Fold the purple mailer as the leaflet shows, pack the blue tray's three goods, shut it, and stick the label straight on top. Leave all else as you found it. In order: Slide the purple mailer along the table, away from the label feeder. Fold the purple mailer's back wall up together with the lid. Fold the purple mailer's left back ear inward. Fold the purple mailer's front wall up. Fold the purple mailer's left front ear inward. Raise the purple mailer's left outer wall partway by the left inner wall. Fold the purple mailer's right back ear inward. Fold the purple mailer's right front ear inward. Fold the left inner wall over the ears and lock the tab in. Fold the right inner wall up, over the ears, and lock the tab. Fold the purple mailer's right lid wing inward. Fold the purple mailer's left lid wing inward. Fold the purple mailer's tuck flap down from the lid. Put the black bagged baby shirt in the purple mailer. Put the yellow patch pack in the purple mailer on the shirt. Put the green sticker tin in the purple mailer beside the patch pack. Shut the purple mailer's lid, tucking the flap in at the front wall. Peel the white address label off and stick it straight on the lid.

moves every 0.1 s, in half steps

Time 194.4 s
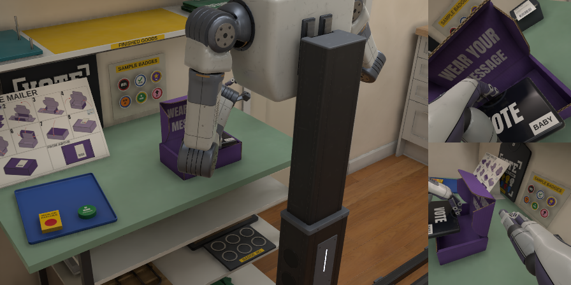C528 R536687703483590460402489515029t556604574i527643597m504653602r482645597l460623585e627645666 L494707651500600499559500419096t514512623i521398626m504401626r487399622l472403606e489669551

L456534557e475496548
L470552538t501489502r500501500e490496529
L488566519e500498511
L497570506e506500503
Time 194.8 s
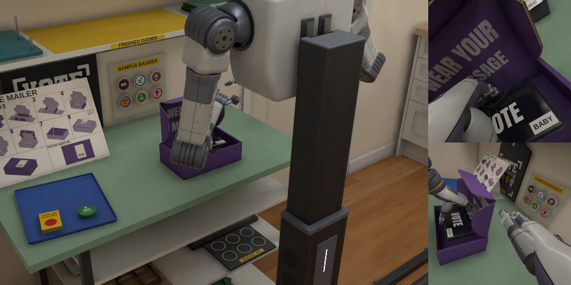C528 R536687703484590460402489515029t556604574i527643597m504653602r482645597l460623585e627644666 L487715660500600499559499419096t515511623i521398625m504401626r488399622l472403606e485668558

L501568499e508502500
L499560499e506502500
L499548499e506500503
L500536500e504500504
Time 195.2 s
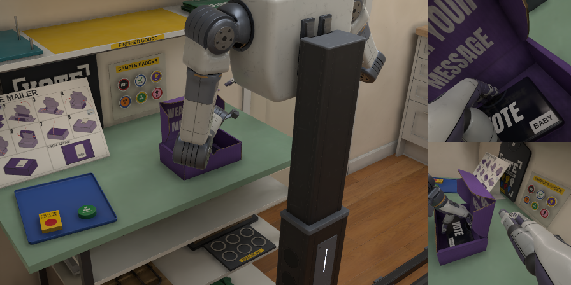C528 R536687703483590460402489515029t556604574i527643597m504653602r482645597l460623585e627645666 L487730660500600499559499419096t516511623i521398625m504401626r488399622l472403606e487668559

L503520500
L501508499
L501508499500500500500
Lt498490502i500508502m500509500r500501500
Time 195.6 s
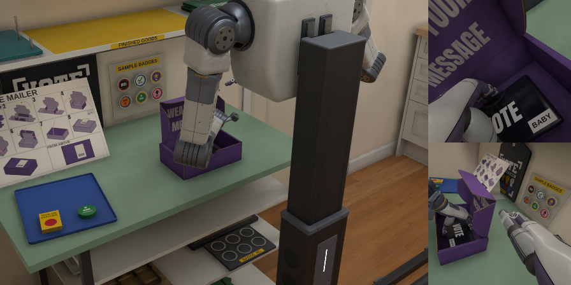C528 R536687702483590460402488515029t556604574i527643597m504653602r482645597l460623585e627645666 L487731660500600500559500419096t516511623i520398625m504401626r488399622l472403606e487668559

hold
Le493498502
Le479496505
hold
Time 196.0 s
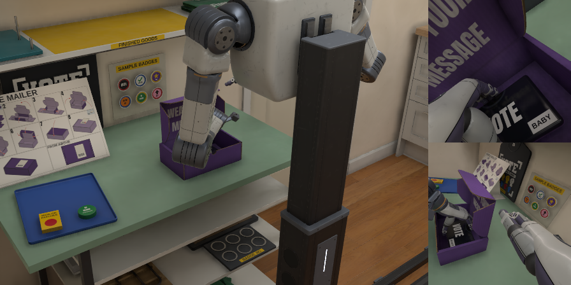C528 R536687702483590460402488515029t556604574i527643597m504653602r482645597l460623585e627644666 L487731661500600500559500420096t515511623i520399626m504401626r488400622l472403606e485668560

hold
hold
L500500500500500500500
hold
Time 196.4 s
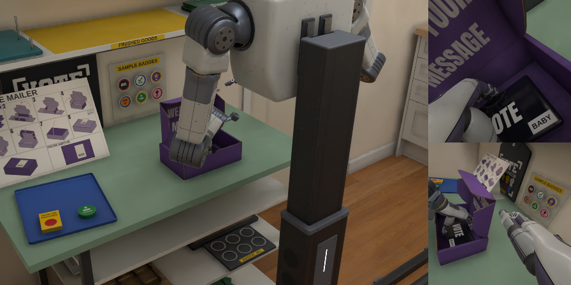C528 R536687703483590460402488515029t556604574i527643597m504653602r482645597l460623585e627645666 L487731661500600500559500420096t515512623i520399626m504401626r488400622l472403606e484668560

hold
hold
L500500500
L500500500500500500500
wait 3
Lt500494501i500503501m500504500
Lt500499500i500501500m500501500
Lt500502500i500498500m500498500r500498500l500498499
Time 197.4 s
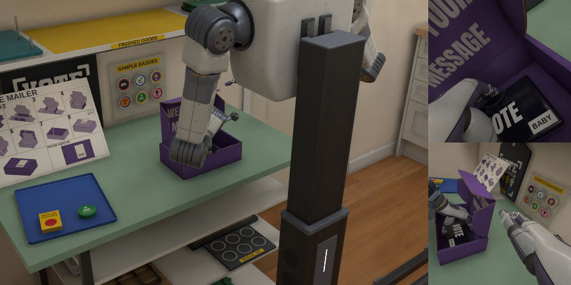C528 R536687703483590460402489515029t556604574i527643597m504653602r482645597l460623585e627644666 L487731661501600500559500420096t515512623i520397625m504400626r488400622l472403606e484668560

Lt500504499i500497499m500496500r500497500
Lt500507498i500489495m500489498r500489497l500492496
Lt498513492i500483490m500483493r500487495l500482488
Lt499510494i501488493m500487494r500489495l500484489
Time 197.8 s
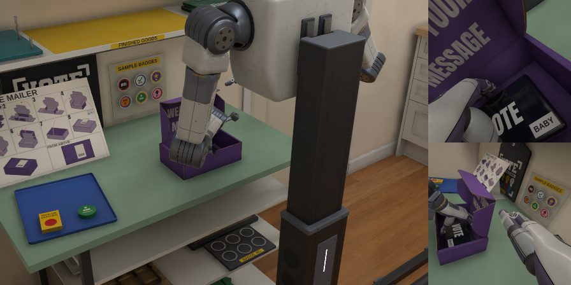C528 R536687703483590460402489515029t556604574i527643597m504653602r482645597l460623585e627644666 L487731661500600500559500420096t514522619i520385619m504388622r487388619l472390598e484668560

Lt500505496i501495496r500492496l500491494
Lt503503498i501501501m500493497
Lt504503497i500501501m500493496
Lt501504497m500493497
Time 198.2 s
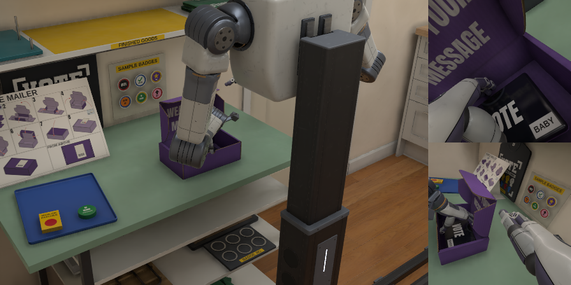C528 R536687703483590460402489515029t556604574i527643597m504653602r482645597l460623585e627644666 L487731661501600500559500420096t515520618i521383618m504386620r487383616l472387596e484668560

Lt501504496m500493497
Lt497505496m500493497
Lt497506496m500493497
Lt497506494
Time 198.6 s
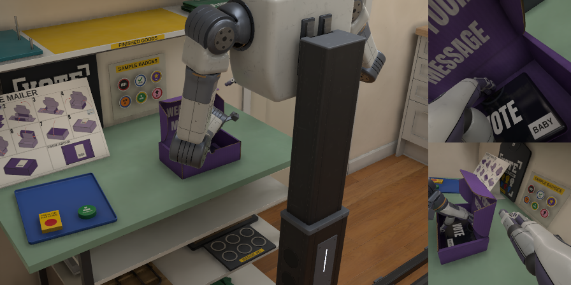C528 R536687703483590460402489515029t556604574i527643597m504653602r482645597l460623585e627644666 L487731661501600500559500420096t512519617i521383618m504384619r487382616l472387596e484668560

Lt499507494m500493497
L500484500t500508494
L500456497499500501500t504509495m499493497
L500428497t508507498m499495499
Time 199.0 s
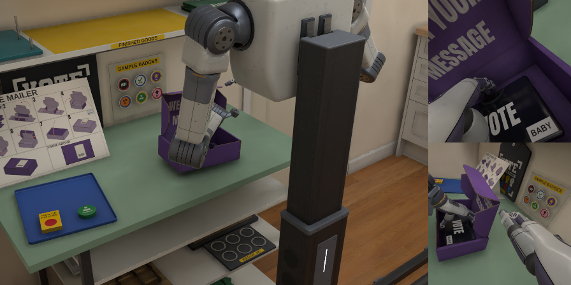C528 R536687703483590460402489515029t556604574i527643597m504653602r482645597l460623585e627644666 L487727661500600500559500420096t506520616i521383618m504384619r487382616l472387596e484668559

L500416497t508502501i500504502m500498500r500502501l499502502
L503416494t504496502i500506502m500500499r500500499l499499499
L509420487i500504502e490498493
L527438465t501504498i500497499m500499500r500499499
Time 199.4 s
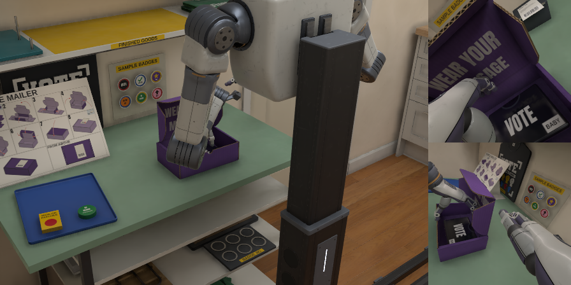C528 R536687703483590460402489515029t556604574i527643597m504653602r482645597l460623585e627644666 L489709658500600500560500420096t515517619i521388620m504385619r487383615l472388597e483667558

L548464436t501506498i500495498m500498500
L556486410500502500500i500497498
L545492400t500502499
L507494403500502500500e482488413
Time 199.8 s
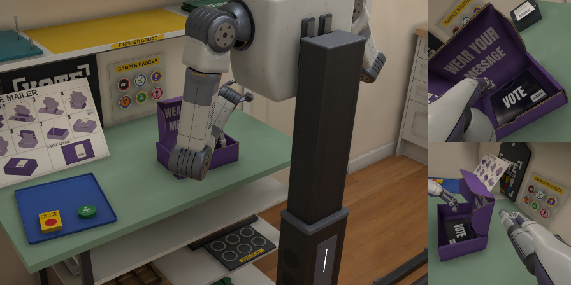C528 R536687703483590460402488515029t556604574i527643597m504653602r482645597l460623585e627644666 L498705643500600500559501419096t515523617i521384618m504383619r487383615l472388597e486668544

L457498417500504500500e447478416
L418502427499506499500e426466418
L404504431499506499500e420454419
L404502431500506500500e420444421
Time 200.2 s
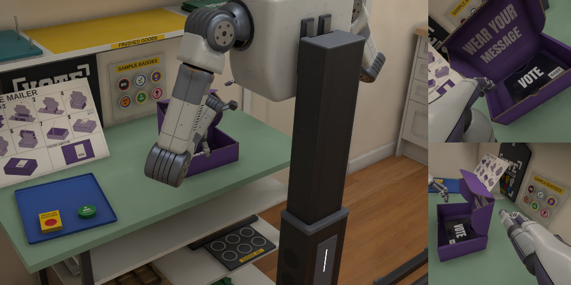C528 R536687703483590460402489515029t556604574i527643597m504653602r482645597l460623585e627645666 L483705626500600500556500417096t515523617i521384618m504383619r487383615l472388597e473661527

L406502430500506500500e422434423
L406500430500506500500e423426427
L405502432500506500500e426418432
L402506435e430412441
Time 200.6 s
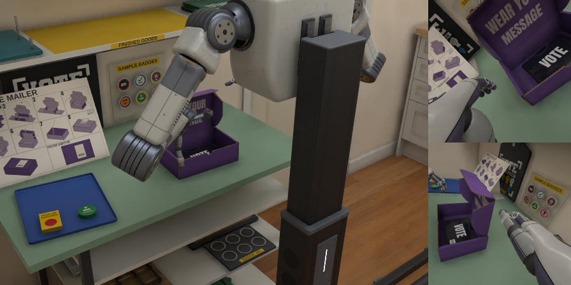C528 R536687703483590460402488515029t556604574i527643597m504653602r482645597l460623585e627645666 L463705611500600501552500415096t515523617i521384618m504383619r487383615l472388597e457647512

L400508438500504500500
L401508439499506501500l500498498
L400508441
L400510441500504500500
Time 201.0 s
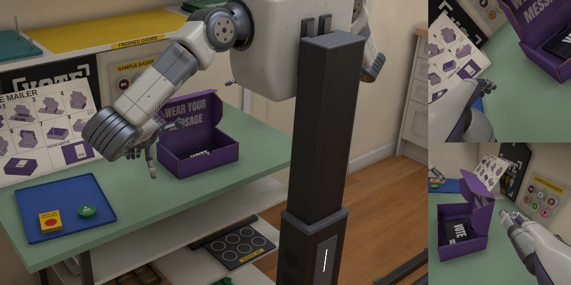C528 R536687703483590460402488515029t556604574i527643597m504653602r482645597l460623585e627644666 L443707599500600500549500413096t515523617i521384618m504383619r487383615l472388597e445628503

L400512443500504500500
L398512442500506500500
L398512442
L398510442500504500500
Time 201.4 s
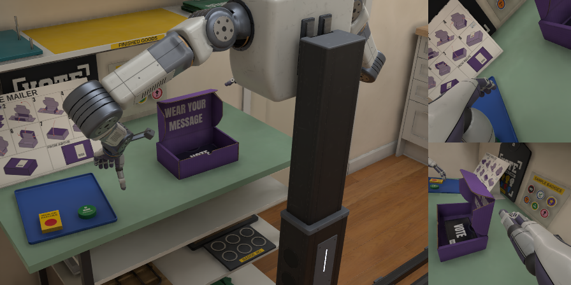C528 R536687703483590460402489515029t556604574i527643597m504653602r482645597l460623585e627644666 L423710587500600500546500411096t515523617i521384618m504383619r487383615l473388597e438612500

L400510443500504500500
L409510449500506500500
L423508457
L433506463500504500500
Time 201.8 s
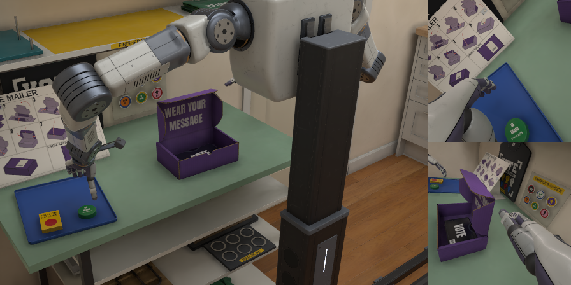C528 R536687703483590460402489515029t556604574i527643597m504653602r482645597l460623585e627644666 L407711578500600500544500410096t515523617i521384618m504383619r487383615l473388597e433603502

L445506468
L454504474499502501500
L465504482
L470504483
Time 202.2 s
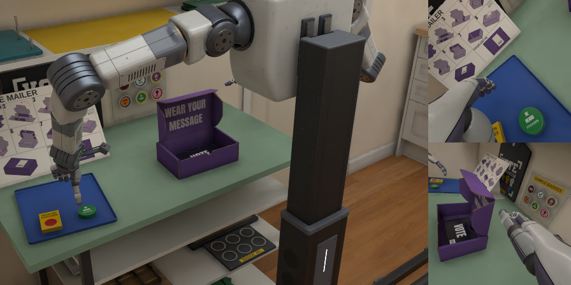C528 R536687703483590460402489515029t556604574i527643597m504653602r482645597l460623585e627644666 L396712572500600500542500409096t515523617i521384618m504383619r487383615l473388597e429599506

L470504483
L471504481500502500500
L471504481
L458506475
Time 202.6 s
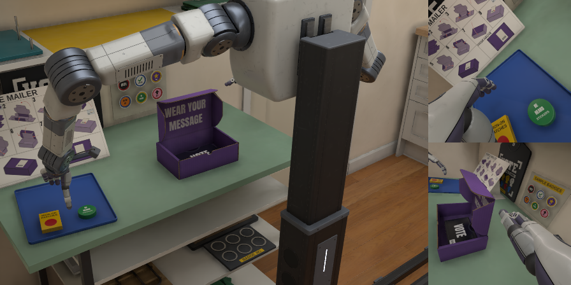C528 R536687703483590460402489515029t556604574i527643597m504653602r482645597l460623585e627644666 L390713569500600500541501409096t515523617i521384618m504383619r487383615l473388597e427598509

L432508462500504500500
L427506458
L456504474499504499500
hold
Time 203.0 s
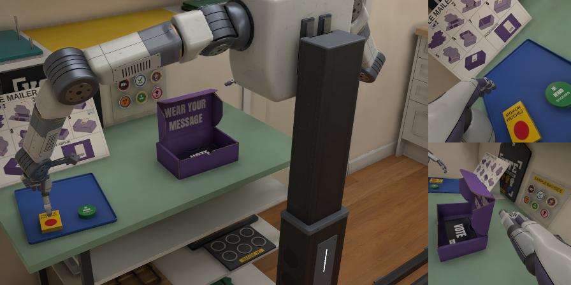C528 R536687703484590460402489515029t556604574i527643597m504653602r482645597l460623585e627644666 L379714562500600500539500408096t515523617i521384618m504383619r487383615l472388597e424599513

L501500501
hold
hold
hold
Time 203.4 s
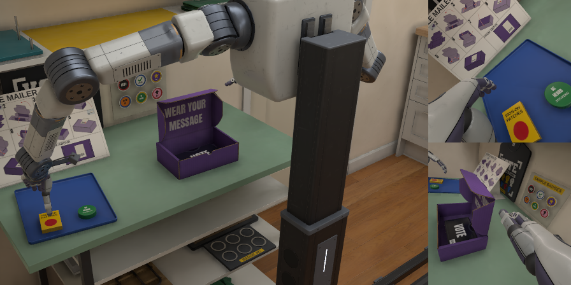C528 R536687703483590460402488515029t556604574i527643597m504653602r482645597l460623585e627644666 L379714562500600500539500408096t515523617i521384618m504383619r487383615l472388597e424599513

L499530501500498500500t500492505i500509506m500510506r500510506l499508506
L499556504t500494504i500504503m500501500r500506504l499503502
L502566504t500493502i500503501m500501500r500505503l500503502
L499556501t500496502i500507503m500504503r500505502l500502501
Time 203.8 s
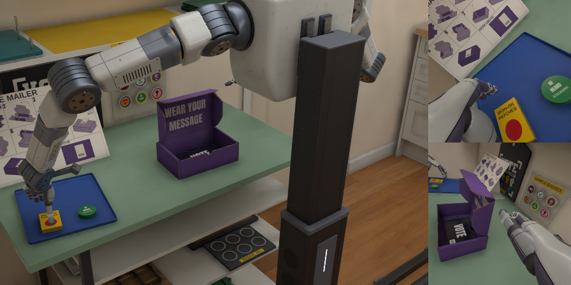C528 R536687703483590460402489515029t556604574i527643597m504653602r482645597l460623585e627644666 L379724563500600500540500408096t515516621i521391623m504386620r487389619l472394601e424606518

L500550500t500495502i500504502m500503503
L500546500t500497502m500504503
L500530500t500497501i500502501m500501500r500501501
Lt500491502i500504501m500503500
